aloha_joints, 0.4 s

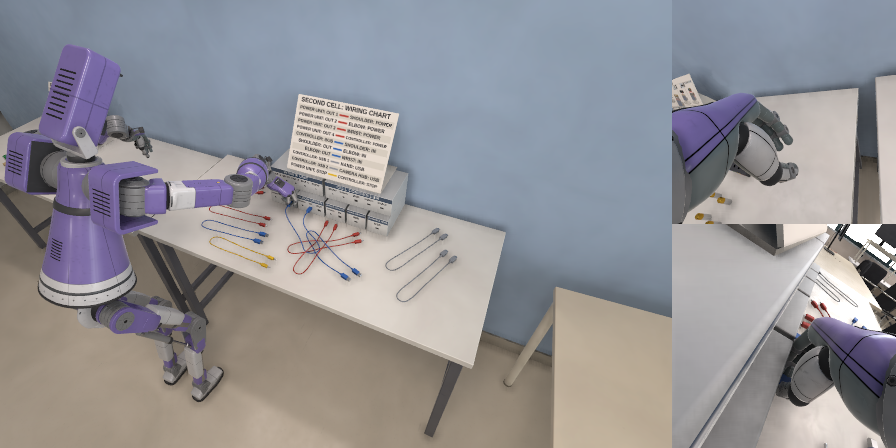R joints 86 33 -83 63 38 -91 126, 589 -330 41, 10 -3 -99, 3 -100 3, 9, tips 10 35 123, 22 59 125, 8 58 125, -10 43 56. L joints 75 71 -58 126 41 -89 91, 467 310 197, 8 -7 -99, -78 -62 -2, 25, tips 15 -27 124, 24 -67 125, 7 -67 125, -10 -41 66. Torso joints 467. Base. Camera -433 -1103 1113, 64 34 -69, 45 -89 -3
[1.309, 1.232, -1.014, 2.203, 0.715, -1.554, 1.591, 0.26, 0.015, -0.027, 0.124, 0.024, -0.067, 0.125, 0.007, -0.067, 0.125, -0.010, -0.041, 0.066, 1.500, 0.576, -1.457, 1.105, 0.663, -1.583, 2.207, 0.09, 0.010, 0.035, 0.123, 0.022, 0.059, 0.125, 0.008, 0.058, 0.125, -0.010, 0.043, 0.056, 0.467, 0.000, 0.000, 0.000]

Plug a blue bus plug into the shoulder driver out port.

[1.308, 1.234, -1.014, 2.203, 0.715, -1.552, 1.592, 0.26, 0.015, -0.027, 0.124, 0.024, -0.067, 0.125, 0.007, -0.067, 0.125, -0.010, -0.041, 0.066, 1.490, 0.614, -1.451, 1.177, 0.658, -1.586, 2.210, 0.00, 0.018, 0.066, 0.109, 0.021, 0.043, 0.119, 0.005, 0.042, 0.116, -0.010, 0.042, 0.056, 0.467, 0.000, 0.000, 0.001]
